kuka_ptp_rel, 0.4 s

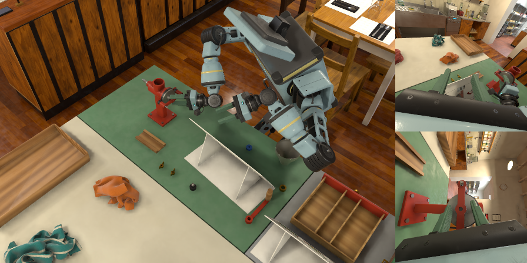R joints 141 -11 -134 92 -132 97 35, 620 -41 190, 88 -45 -12, 20 12 97, 43. L joints 108 72 -47 137 -120 74 54, 504 279 363, 90 -17 -40, -18 -98 1, 49. Torso joints 397. Base. Camera 925 1241 1501, -21 -61 -76, -95 32 0

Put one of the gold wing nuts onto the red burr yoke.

R: PTP_REL {A1 1.39, A2 4.17, A3 5.08, A4 5.37, A5 -1.79, A6 -2.66, A7 6.81}
L: PTP_REL {A1 0.08, A2 -0.21, A3 -0.05, A4 0.00, A5 -0.08, A6 0.20, A7 0.06}
